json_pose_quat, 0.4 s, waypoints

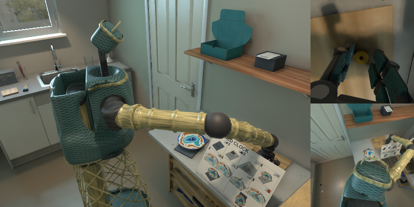R 876 -450 32, 1 1 -100, -100 0 -1, 39. Base. Camera 45 -1224 1060, 20 85 -49, 97 -25 -4
{"arm": {"position": [0.876, -0.450, 0.032], "rotation": [0.006, -0.706, 0.709, -0.001], "gripper": 0.039}, "base": [0.000, 0.000, 0.000]}

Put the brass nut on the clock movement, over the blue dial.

{"arm": {"position": [0.876, -0.449, 0.030], "rotation": [0.007, -0.706, 0.709, -0.001], "gripper": 0.023}}
